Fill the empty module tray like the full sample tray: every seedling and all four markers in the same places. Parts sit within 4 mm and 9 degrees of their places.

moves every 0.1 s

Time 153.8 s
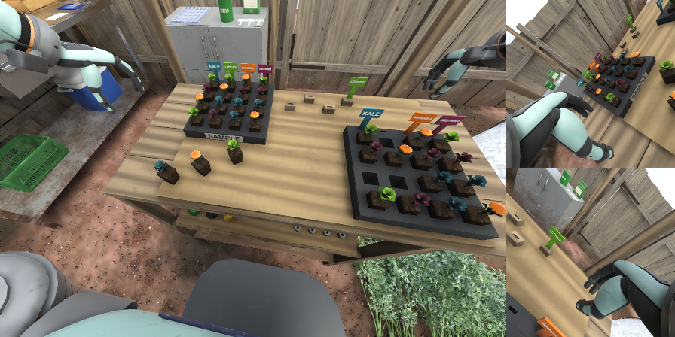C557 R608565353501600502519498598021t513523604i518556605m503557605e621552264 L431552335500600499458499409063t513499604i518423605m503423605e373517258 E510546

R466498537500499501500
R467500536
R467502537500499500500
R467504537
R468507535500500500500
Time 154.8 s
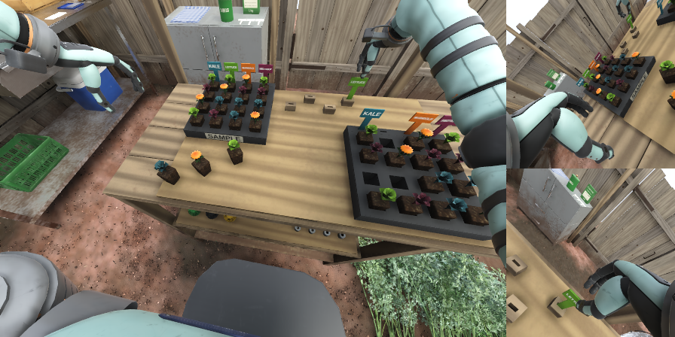C558 R581570384501600500517500599022t513523604i518556605m503557605e590547291 L431552335500600500458500409063t513499604i518423605m503423605e374516257 E510546

hold
hold
hold
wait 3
R502498497
hold
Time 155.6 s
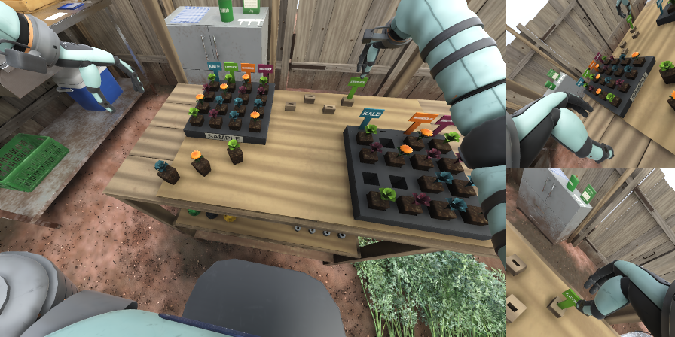C558 R581571384501600500517500599022t513523604i518556605m503557605e590548291 L431552335500600500458500409063t513499604i518423605m503423605e374516257 E510546

hold
R500499498
hold
R500502498t500504500i500496500m501496500
R500507497
R500510496500500501500t500501500i499500500m500501500
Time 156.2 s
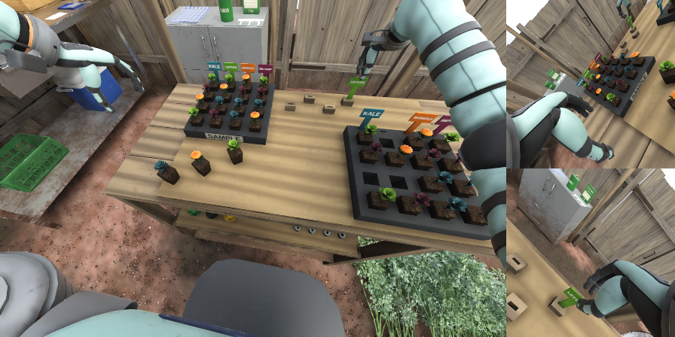C557 R581572384501600500517499599016t513525604i518554605m504554605e591549290 L431552335500600500458500409063t513499604i518423605m503423605e374516257 E510546

R501512497t500505499i500498499m500499500
R501509498t500501500i500499500m500498500
R500504498t500504499i500497500m500498500
Rt501510497i500493498m500497499
Rt500499500i500500501m500499500
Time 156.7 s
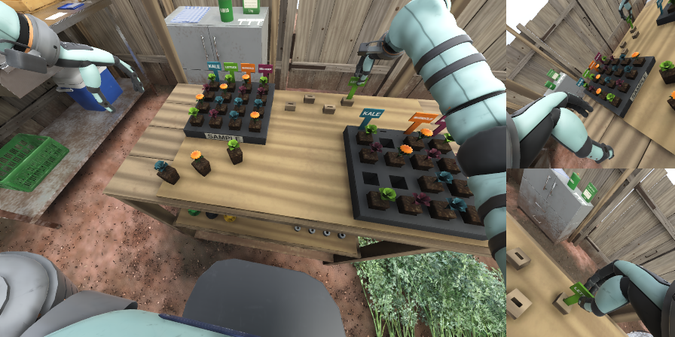C558 R581577384500600500517500599011t513529604i518552605m504553605e592551290 L431552335500600500458500409063t513499604i518423605m503423605e374516257 E510546

Rt500501500i500499500m500499500
Rt499494502i500503501m500501501
hold
Rt500501501i500495500m500495500
Rt501508500i500495500m500495501
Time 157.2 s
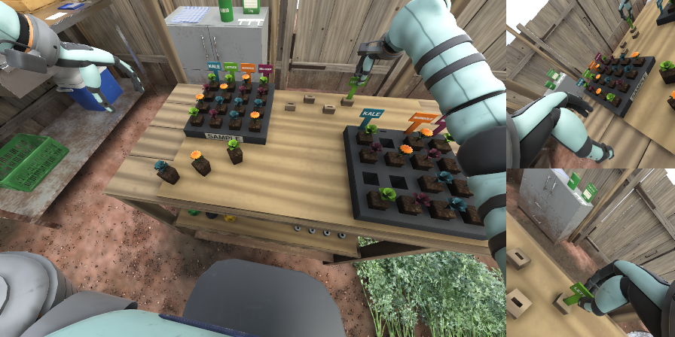C558 R581577384500600500517500599011t512528604i518551605m504551605e592551290 L430552335500600500458500409063t513499604i518423605m503423605e374516257 E510546

Rm500495500
Rt501506499i500496499m500497500
Rt501505499i500495499
Rt501507497i500493498m500497499
Rt501508496i499492497m500496498
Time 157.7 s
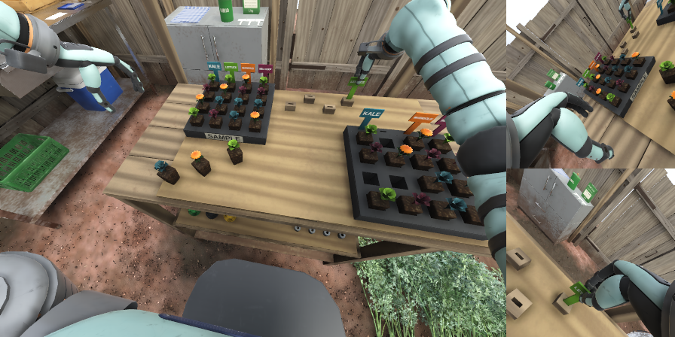C557 R581577384500600500517500599000t513534604i518546605m503547606e592551290 L431552335500600500458500409063t513499604i518423605m503423605e374516257 E510546

Rt500509496i499491496m500495497
Rt501512495m500495497
Rt501515494i499491496
hold
hold
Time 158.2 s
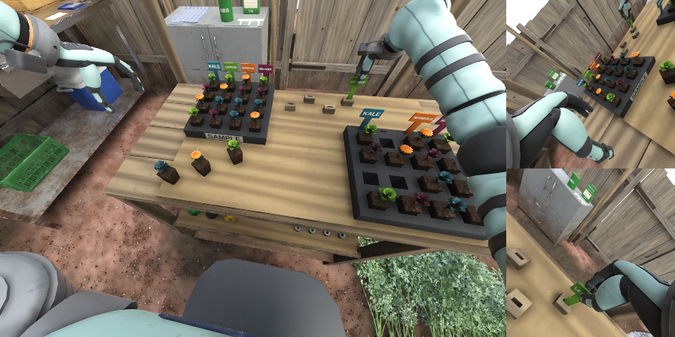C558 R581577384500600500517500599000t513534604i517544605m503545605e592551290 L431552335500600500458500409063t513499604i518423605m503423605e374516257 E510546

R501498498
R501496498500499500500
R500489498
R501482497
R503473490
R505468480500501499500
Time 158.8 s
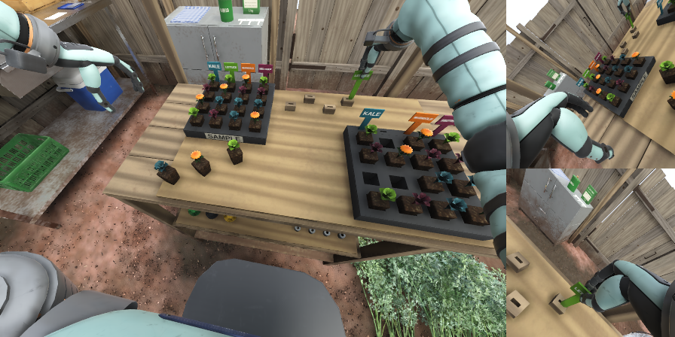C558 R582570382500600500516500599000t513534604i517544605m503545605e593548289 L431552335500600499458500409063t513499604i518423605m503423605e374516257 E510546

R509475466501501499500
R512486455
R514495450501501500500
R515500450501501500500
R514504451
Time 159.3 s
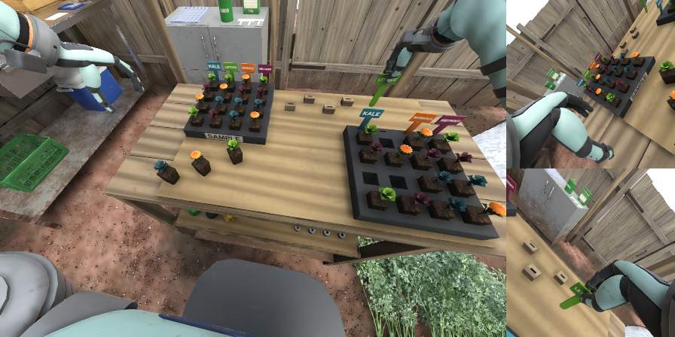C557 R587563362501600503518496598000t513534604i517544605m503545605e612552275 L430552335500600500458500409063t513499604i518423605m503423605e373517257 E510546

R512506453500500501500
R509505462
R507504473500501500500
R505502484
R502501493
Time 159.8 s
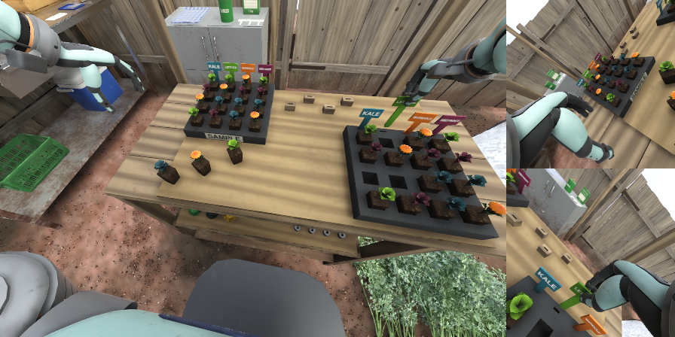C557 R592566343502600505519495598000t513534604i517544605m503545605e623554260 L431552335500600500458500409063t513499604i518423605m503423605e373517258 E510546

R500500497
hold
R500499499
R500500499
hold
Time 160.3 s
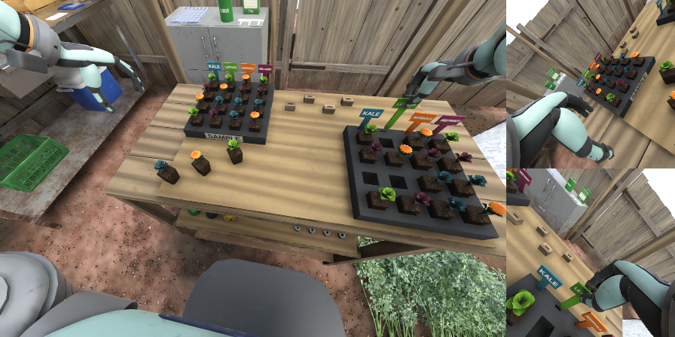C557 R592567342501600504519495598000t513534604i517544605m503545605e624554259 L431552335500600500458500409063t513499604i518423605m503423605e373517258 E510546

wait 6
R499499499
R498500499
R497500498500501500500
R497500497
R498501498
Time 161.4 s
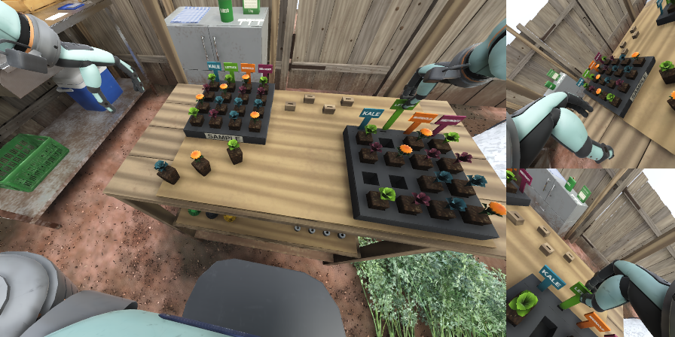C557 R591567342501600504520495598000t513534604i517544605m503545605e624554259 L431552335500600500458500409063t513499604i518423605m503423605e374517258 E510546

R500502499
R501502500
R502503501
R502503500
R500503499
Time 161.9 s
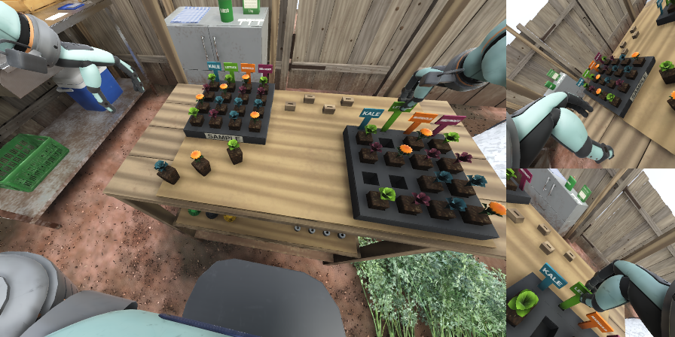C557 R591569342501600504520496598000t513534604i517544605m503545605e623555259 L431552335500600500458500409063t513499604i518423605m503423605e373517258 E510546

R499504498500501501500
R500504498
R501504499500500501500
R502504499
R502504499500500501500
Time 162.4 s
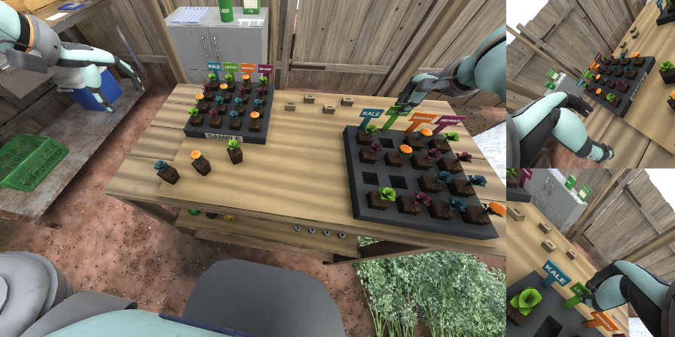C557 R592573342500600504520496598000t513534604i517544605m503545605e624557258 L431552335500600500458500409063t513499604i518423605m503423605e374517258 E510546

R501504499500500502500
R501504499
R501504499500500501500
R501503499
R501501499500500501500
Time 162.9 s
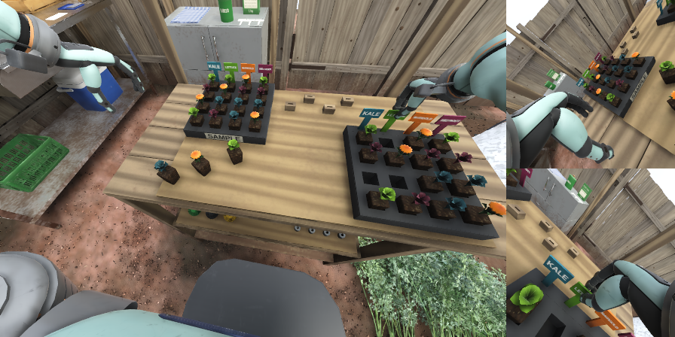C557 R592576342498600504520497598000t513534604i517544605m503545605e624558257 L431552335500600500458500409063t513499604i518423605m503423605e373517258 E510546

hold
hold
Rt500502500i500494498m500500501
R500499499t500501500i500498499m500500501
Rt500500499i500501500m500500499
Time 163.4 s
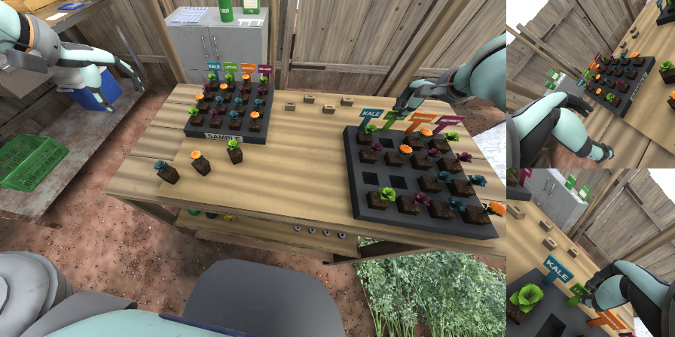C557 R592576342497600504520497598000t512532604i518544605m503546606e624559257 L431552335500600500458500409063t513499604i518423605m503423605e373517258 E510546

R500498499t500500499i500502500m500501499
R500496499t500499499i500502500m500502499
R500493499t500498500i500502500m500503500
R500485498t500494500i500506500m500507500
R500478498t500488501i500512501m500512501
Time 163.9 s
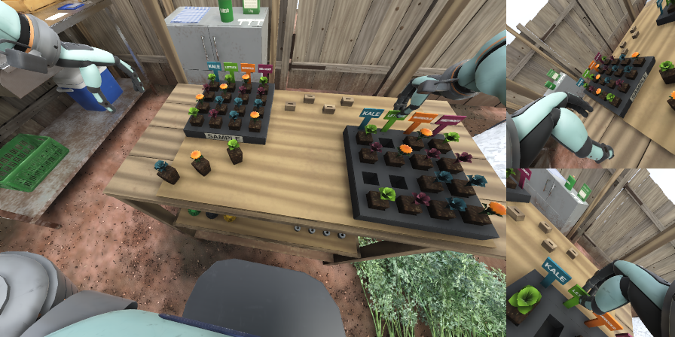C557 R592573342497600504521497598007t512530604i518548605m503550605e624557258 L431552335500600500458500409063t513499604i518423605m503423605e373517258 E510546

R500478499t500483501i500517501m500516501
R500482499t500481500i500519500m500517500
R500489499t500481500i500519500m500518500
R500495499t500486500
hold
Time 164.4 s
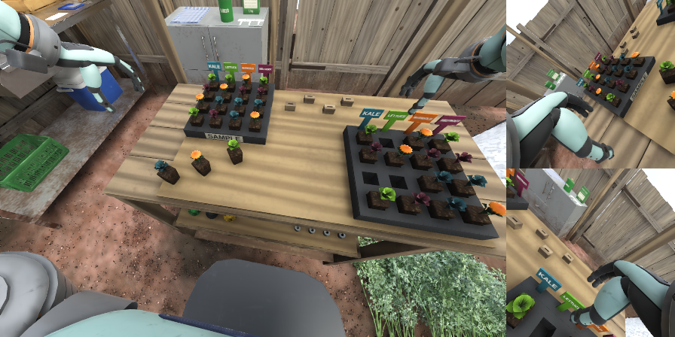C557 R592566342497600504520497598058t512504605i518575606m503575606e624553259 L431552335500600500458500409063t513499604i518423605m503423605e374517258 E510546

hold
hold
R500493498e499493500 L500493498501500500500e500496501
R500485498e500480496 L500485497e500489500
R500477497501500500500e499471494 L499478496e499483501
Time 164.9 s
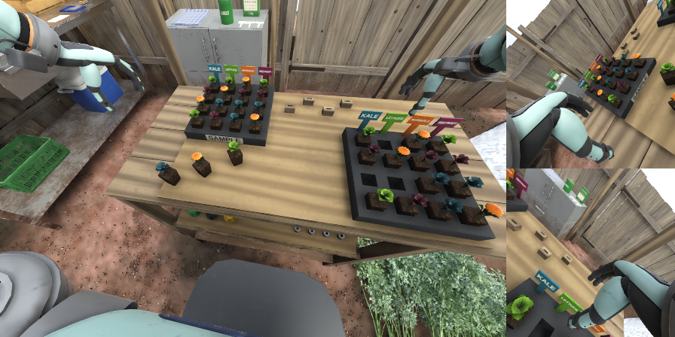C557 R592565343497600504521497598064t512501605i518577606m503577606e624549259 L431551336500600500458500409063t513499604i518423605m503423605e374515257 E510546

R500473497e497468495 L499474497e499482503
R500472498e496468496 L500472498e499482505
R500475499e496471497 L500476499e499484505
R500478500e496475498 L501479500e499486505
R500482500e496480498 L501482500e499488504
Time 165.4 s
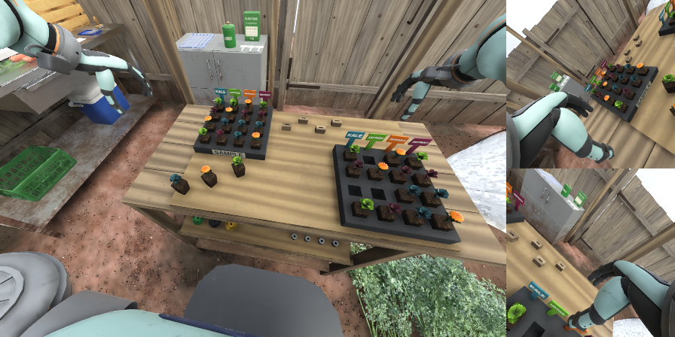C553 R594565350497600504521496598064t512501605i518577606m503577605e624547264 L432552343500600500457500410063t513499604i518423605m503423605e375520267 E510546

R500483499e496481498 L500482500e499488504
R500481499e496479498 L500480499e499488504
R500480499e496478499 L500480499e499488504
R500481499e496479499 L500481499e500489505
R500483500e496480499 L500482500e500489505
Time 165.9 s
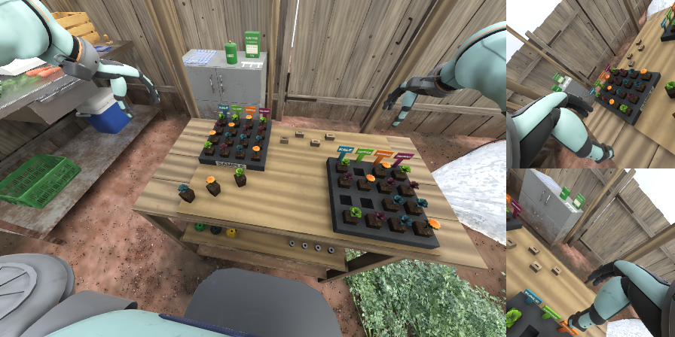C551 R595567356497600504521496598064t512501605i518577606m503577606e623547268 L433553349500600500457500410063t513499604i518423605m503423605e375525274 E510546

R501487500e496482499 L500486500e500489504
R501493500499500500500e497488499 L501493500e500493504
R500499499e498495501
hold
L500499500
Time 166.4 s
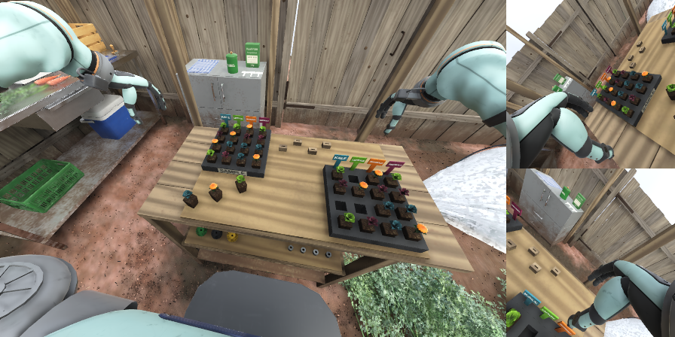C550 R595571359497600503521498598064t512501605i518577606m503577605e623548270 L434557352500600500457500410063t513499604i518423605m503423605e376528278 E510546

L500497499500500500500
L500497498
B501505500
B502516500
B503525500
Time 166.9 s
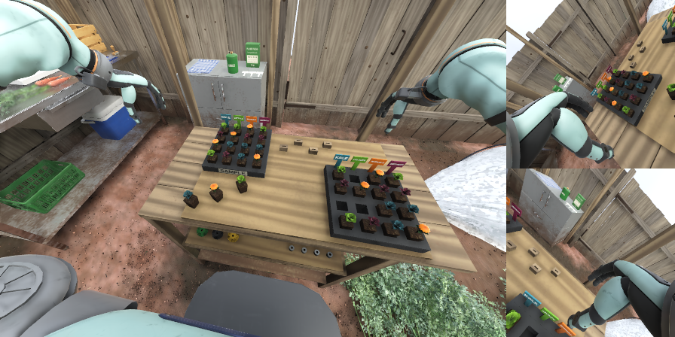C550 R595571359496600504521497598064t512501605i518577606m503577606e621548270 L433556352499600500457500410063t513499604i518423605m503423605e373528278 E510546

B503524500
B502514500
hold
hold
hold
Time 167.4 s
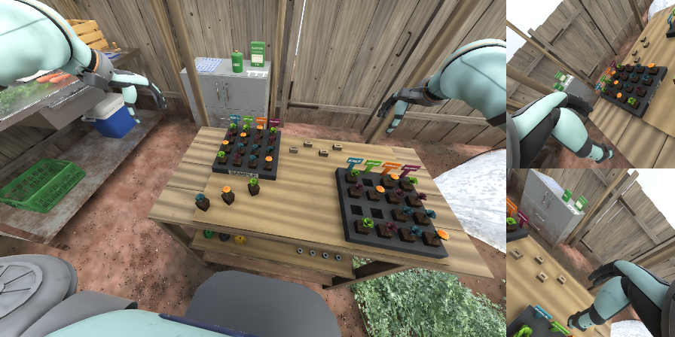C550 R597570358498600503521497598064t512501605i518577606m503577605e627548268 L435558352501600500457500410063t513499604i518423605m503423605e379528277 E510546

hold
hold
hold
hold
hold
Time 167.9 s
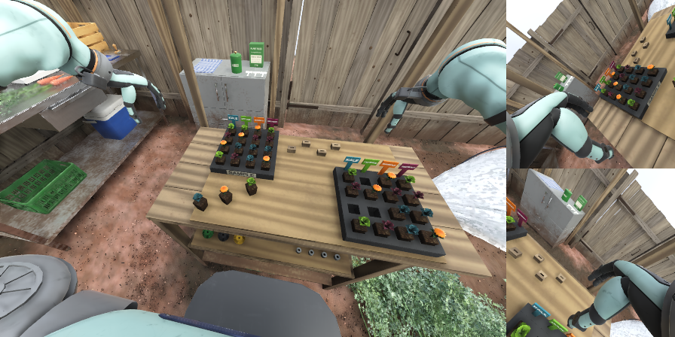C550 R596571359497600503521497598064t512501605i518577606m503577606e624548269 L434557352500600500457500410063t513499604i518423605m503423605e376528277 E510546

hold
R492502495500498500500
R478505493500496500500
R464507490500494500500
R454509488500492500500
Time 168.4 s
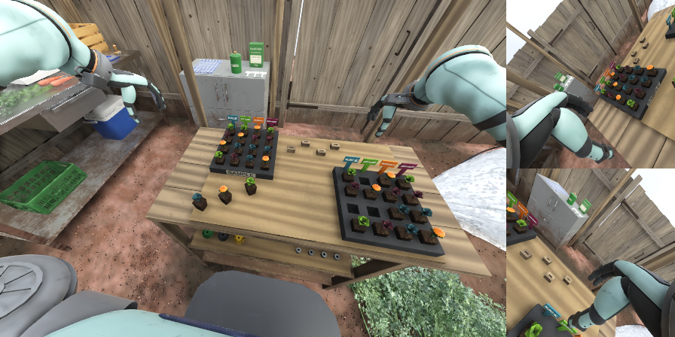C550 R586573357497600503515497599064t512501605i518577606m503577605e622549271 L434557352500600500457500410063t513499604i518423605m503423605e375528277 E510546

R450510487500490500500
R451511487500488500500
R453511487500487500500
R452511486500487500500
R452511486499486500500
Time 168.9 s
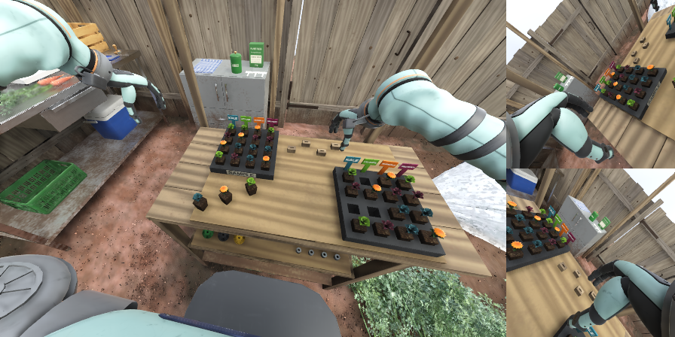C550 R559580350498600503493497600064t512501605i518577606m503577605e617554277 L434557352500600500457500410063t513499604i518423605m503423605e376528277 E510546

R452511487499485500500
R452511487500485500500
R452511487500485500500
R452511487500484500500
R452511487500484500500
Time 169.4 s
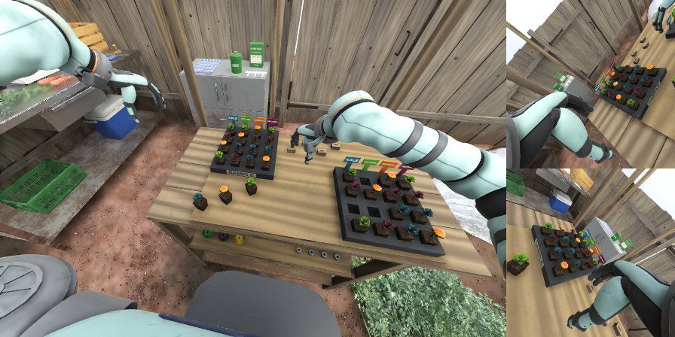C550 R532587343498600501465498594064t512501605i518577606m503577605e606559287 L434557352500600500457500410063t513499604i518423605m503423605e376528277 E510546

R453511487500483500500e473516515
R453511487500483500500e471517514
R452512486500484500500
R453512486500485500500
R453512487500485500500
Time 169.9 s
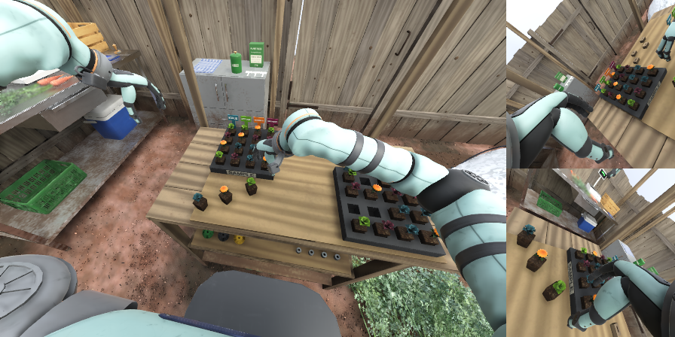C550 R505594337499600501438499578064t512501605i518577606m503577605e589566295 L434557352500600500457500410063t513499604i518423605m503423605e376528277 E510546

R453512487500485501500
R453512487500485501500
R453512487500486500500
R453513486500487500500
R454513487500489500500
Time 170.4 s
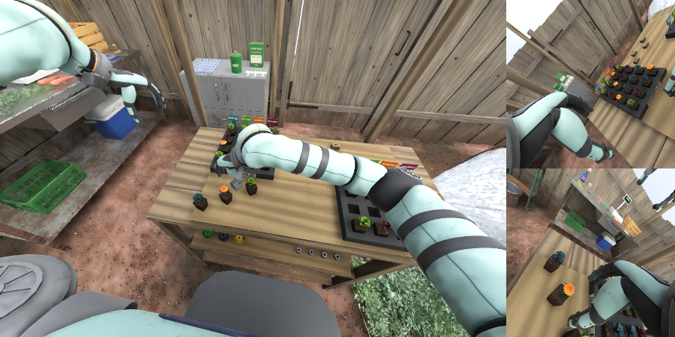C550 R481601331500600500420500561064t512501605i518577606m503577606e569571299 L434557352500600500457500410063t513499604i518423605m503423605e376528277 E510546

R454514487500490500500
R456515488500490501500
R464514490501492501500
R474511492501495501500
R486507495
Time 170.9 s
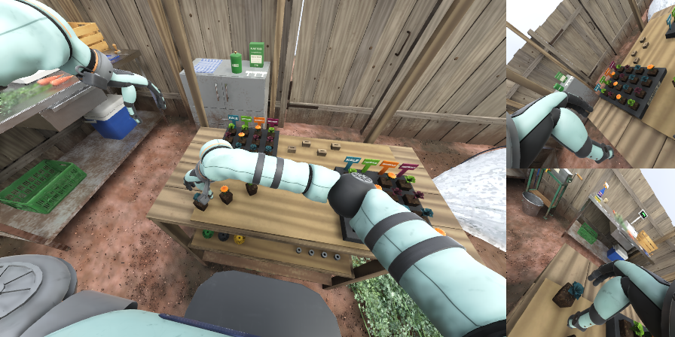C550 R457610325500600500411500545064t512501605i518577606m503577605e550574298 L434557352500600500457500410063t513499604i518423605m503423605e376528277 E510546

R496503498
hold
R501498499500500500500
hold
hold
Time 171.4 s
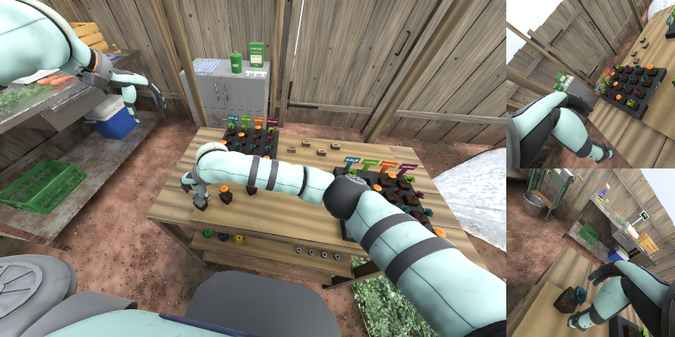C550 R456612324500600499410500544064t512501605i518577606m503577605e548574298 L434557352500600500457500410063t513499604i518423605m503423605e376528277 E510546

hold
hold
R502498499
R503498499
hold
hold
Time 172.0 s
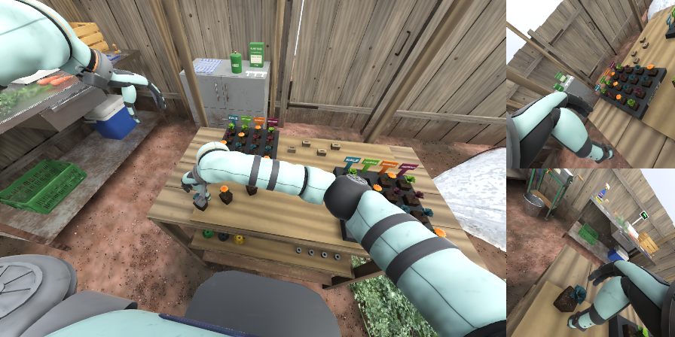C550 R456611325500600499410500544064t512501605i518577606m503577605e549574298 L434557352500600500457500410063t513499604i518423605m503423605e376528277 E510546

hold
R499510498t500505500i500496500m501495500
R497522497501499500500t500511500i500490500m501489500e497502499
R498525497t500511500i500490500m500488500e497498500
R499523498t500511500i500490500m500488500e497498500
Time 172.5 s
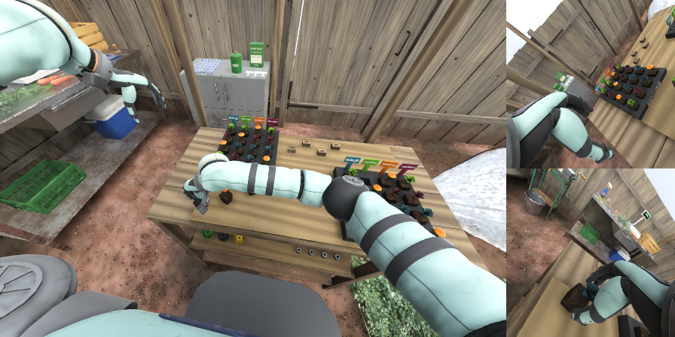C550 R455621324500600500410500544044t512511605i518567606m503566606e548575297 L434557352500600500457500410063t513499604i518423605m503423605e376528277 E510546

R500515499t500510500i500489500m500494500e497500500
R501505499t500509500i500494500m500494500
Rt500503500i500495500m500496500
R501496499t500501499i500496499m500498499
R501487499t501505499i500494499m500498499
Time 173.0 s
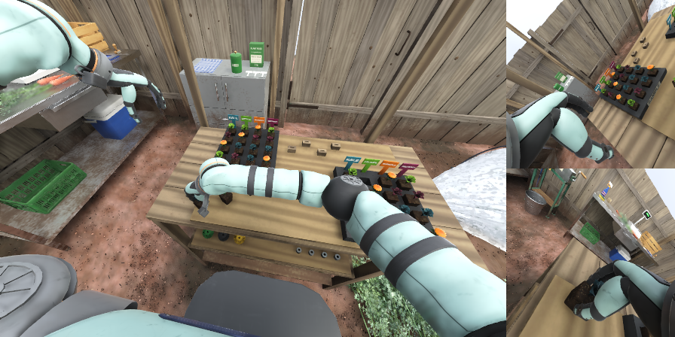C550 R455623324500600500410500544032t512516605i518560606m504560606e548575297 L434557352500600500457500410063t513499604i518423605m503423605e376528277 E510546

R501476498t501511498i500493498m500497499
R501463498t501511498
R504453499t501512498i500492498m500496499
R518454498500499500500
R533462496500498500500m500496499
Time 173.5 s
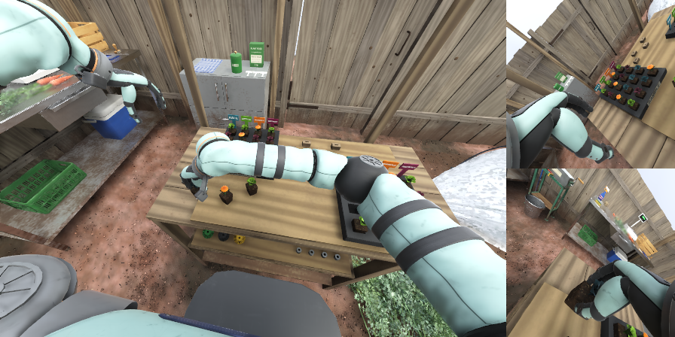C550 R460602324500600501410500543029t513518604i518559605m504559605e553564301 L434557352500600500457500410063t513499604i518423605m503423605e377528277 E510546

R544474495500498500500
R550484496499498500500e545501498
R553490496499497500500e548505494
R554494495500497499500e549503491
R554498495500497499500
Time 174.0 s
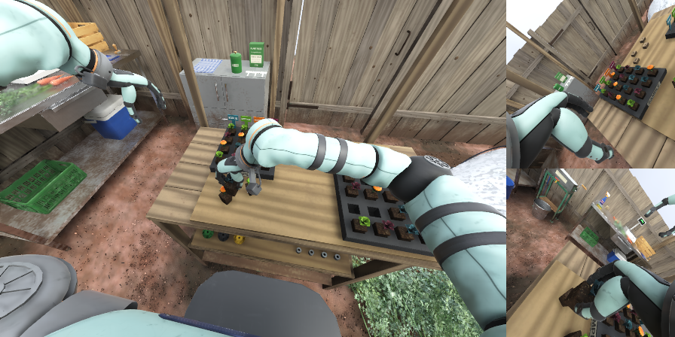C550 R487595322500600501408499539029t513518605i518558605m503559605e578563300 L434557352500600500457500410063t513499604i518423605m503423605e376528277 E510546

R554499495499497499500
R554501495499497499500
R554502495499497500500
R554504495499497500500
R555505495499496499500
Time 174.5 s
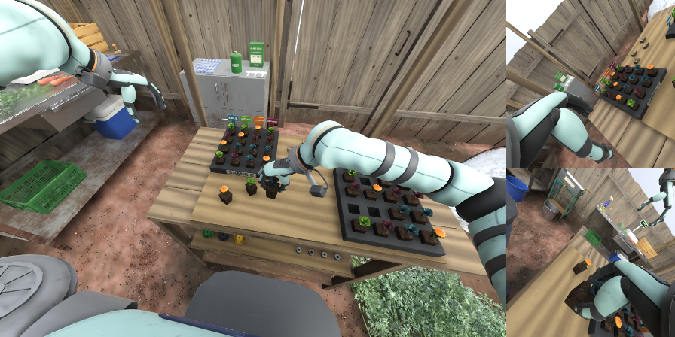C550 R516597320499600500406499533029t513518605i518558605m503559605e603564288 L434557352500600500457500410063t513499604i518423605m503423605e376528277 E510546

R554505495500496499500
R554506496500497500500e534503465
R554507496499497500500e531502463
R554507495499497499500e527499464
R554508495500497499500e524497464
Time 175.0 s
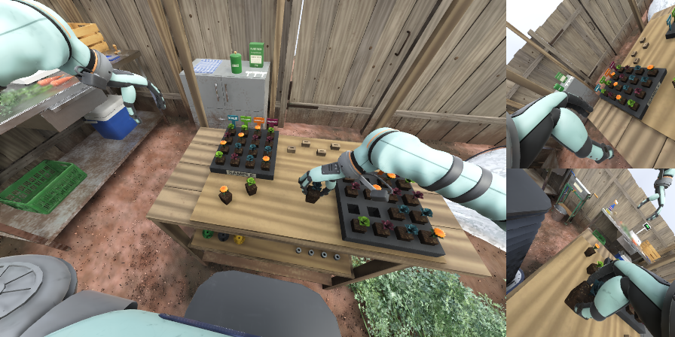C550 R545600318500600500404500527029t513518605i518558605m503559605e622564268 L434557352500600500457500410063t513499604i518423605m503423605e376528277 E510546

R554509495500497500500
R553509496499497500500
R553510496499497499500
R553511496500497499500 L500499499
R552511495
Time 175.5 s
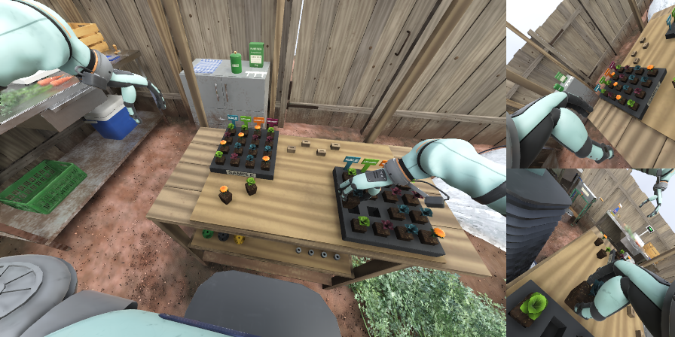C550 R574606316499600500402499522029t513518605i518558605m503559605e631561250 L434557352500600500457500410063t513499604i518423605m503423605e375528277 E510546

R552512495500498499500
R550512496500498499500
R541512496
R530511497500499499500
R517508498
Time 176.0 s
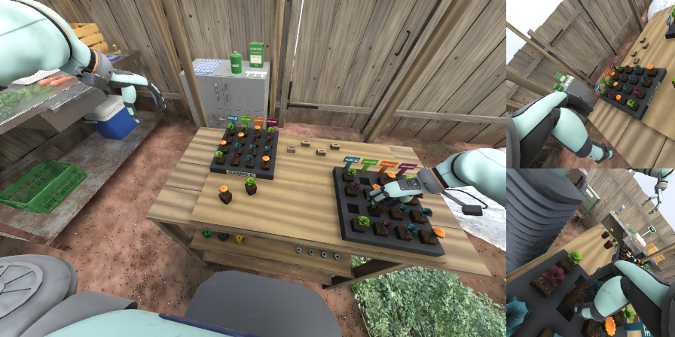C550 R596613314500600500402500519029t513518605i518558605m503559605e633560242 L434557352500600500457500410063t513499604i518423605m503423605e375528278 E510546

R506503499
hold
R499499499
hold
hold
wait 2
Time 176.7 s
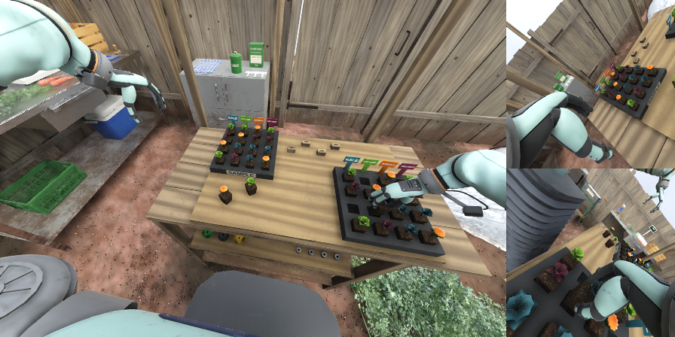C550 R596614314500600500402500519029t513518605i518558605m503559605e633561241 L434557352500600500457500410063t513499604i518423605m503423605e375528278 E510546

R499499499
hold
hold
R499498499
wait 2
R500506500
R500513502
R500516501
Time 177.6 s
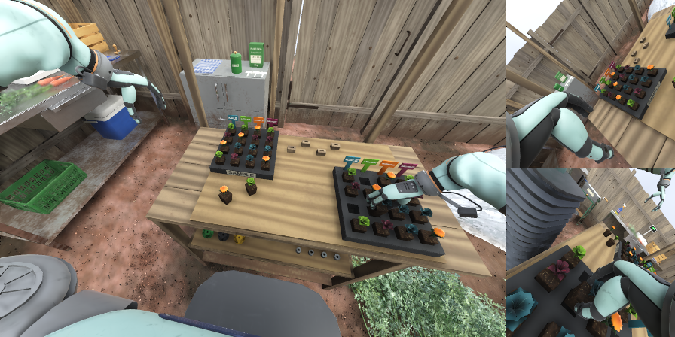C550 R596617315500600500402500519029t513518605i518558605m503559605e633563242 L434557352500600500457500410063t513499604i518423605m503423605e375528278 E510546

R500515500
R500511499500500500500
R500507498
R499503499
hold
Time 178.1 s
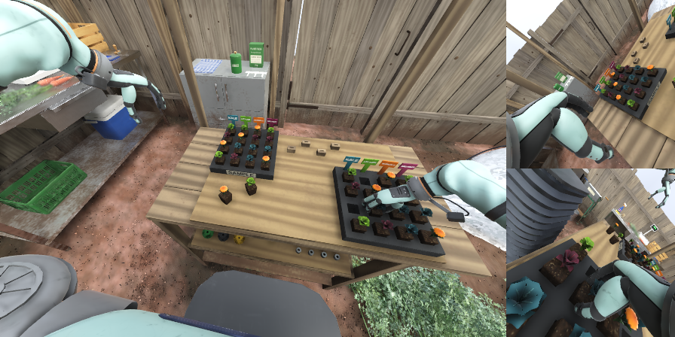C550 R596623315500600500402500519029t513518605i518558605m503559605e632566243 L434557352500600500457500410063t513499604i518423605m503423605e375528278 E510546

R500499499
hold
Rt501509498i499494499m500497499
R500500499t500503500i500498500m500499500
Rt500499500i500501500m500501500
Rt500499500i500501500
R500499499t500498500i500502500m500502500
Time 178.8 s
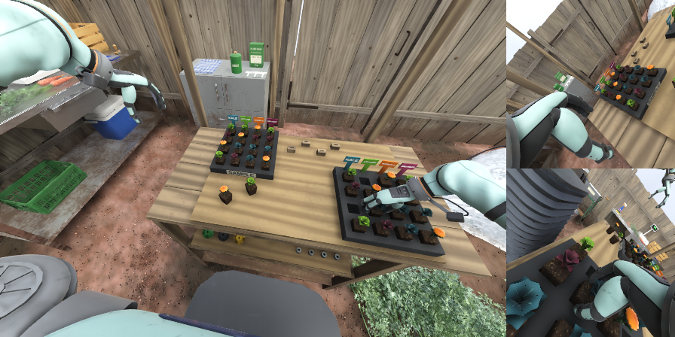C550 R596623315500600500402500519032t513516605i518560605m503560605e632567243 L434557352500600500457500410063t513499604i518423605m503423605e376528278 E510546

R500497499t500498500i500502500m500503500
R500492499t500495500i500506500m500506500
R500480499t500490500i500511500m500511500
R497469499t500487500i500515500m500514500
R488461501500501500500
